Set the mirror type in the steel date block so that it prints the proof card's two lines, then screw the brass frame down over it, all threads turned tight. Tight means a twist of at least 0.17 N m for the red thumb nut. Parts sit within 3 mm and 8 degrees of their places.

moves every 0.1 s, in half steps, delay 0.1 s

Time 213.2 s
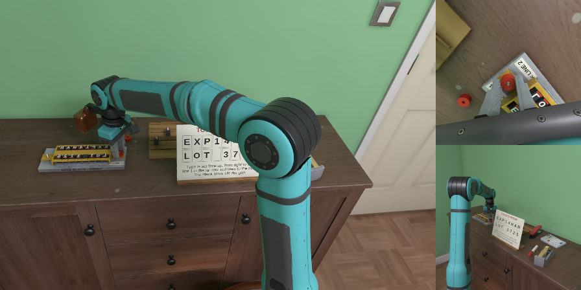C541 R436682440500600500459500409024

R502498499501400502500
R502498499501376502500
R501496498500370500500
R502496498500370500500
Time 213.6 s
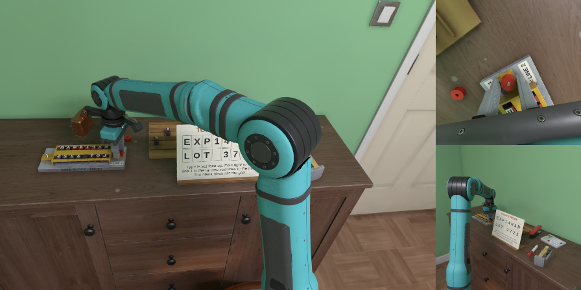C541 R436683440500600500494500400028

R500496498500370500500
R501496498500386500500
R501496498500456500500
R501498498500538500493
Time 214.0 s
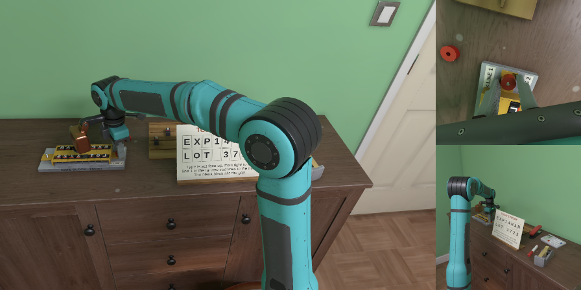C541 R436682440500600500565500424028

R503498500500600500500
R503498500500624500500
R503498499500630500500
R501498498502630501500
